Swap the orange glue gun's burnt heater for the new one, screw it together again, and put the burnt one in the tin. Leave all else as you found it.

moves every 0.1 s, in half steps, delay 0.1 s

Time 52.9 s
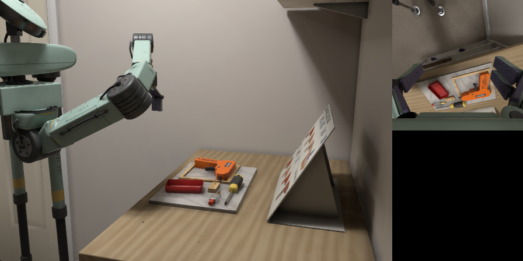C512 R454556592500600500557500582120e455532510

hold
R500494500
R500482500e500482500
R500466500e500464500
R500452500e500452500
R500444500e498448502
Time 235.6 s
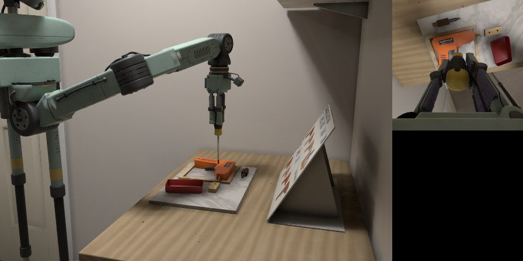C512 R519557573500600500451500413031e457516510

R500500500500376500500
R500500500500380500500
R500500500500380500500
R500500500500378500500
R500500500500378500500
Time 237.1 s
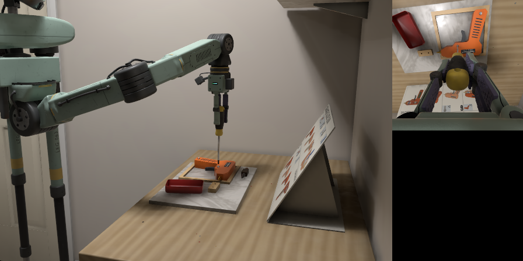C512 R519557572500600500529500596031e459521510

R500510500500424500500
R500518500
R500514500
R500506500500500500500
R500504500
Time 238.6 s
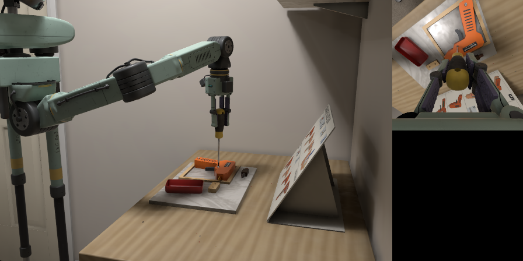C512 R519559572500600500579500561031e459521509

R500504500500626500500
R500504500500624500500
R500504500500624500500
R500504500500624500500
R500504500500624500500
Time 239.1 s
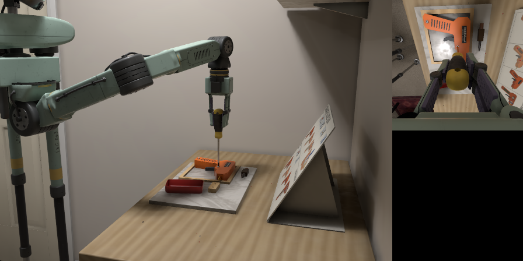C512 R519559572500600500591500458031e457517509

R500504500500624500500
R500504500500626500500
R500504502500622500500e498496500
R500504502500624500500
R500504502500626500500e502506500
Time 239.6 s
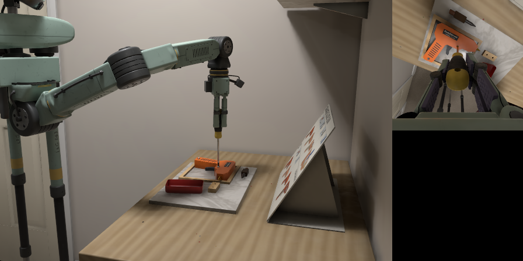C512 R519559572500600500517500401031e455512510

R500504500500624500500
R502504500502624500500e500500500
R502504500502624500500e504508497
R502504500500622500500
R502504502500614500500
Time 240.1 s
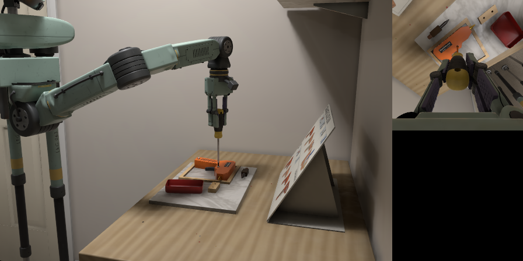C512 R519559573500600500414500449031e455513510

R500494500500576500500
R500486500500524500500
R500484500500458500500
R500490500500408500500
R500498500500382500500
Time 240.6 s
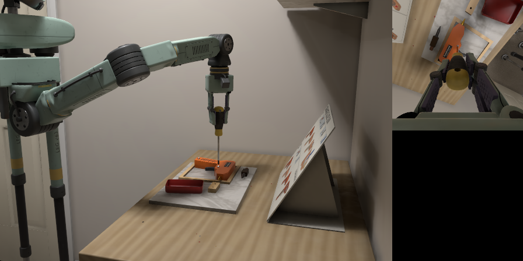C512 R519557573500600500405500470031e455510511

R500500500500378500500
R498500500500376500500
R498500500500378500500
R500500500500380500500
R500500500500380500500
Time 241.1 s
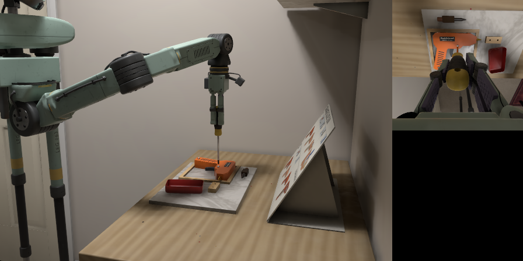C512 R519557573500600500472500404031e457516510

R500500500500378500500
R500500500500380500500
R500500500500378500500
R500500500500378500500
R500500498500378500500
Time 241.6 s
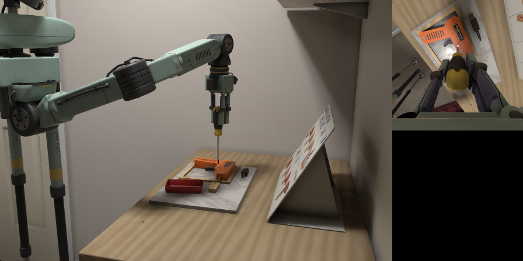C512 R519557573500600500571500430031e459520510

R502500498500378500500
R502500500500378500500
R500500500500378500500e498494500
R500500500500376500500
R500498500500380498500
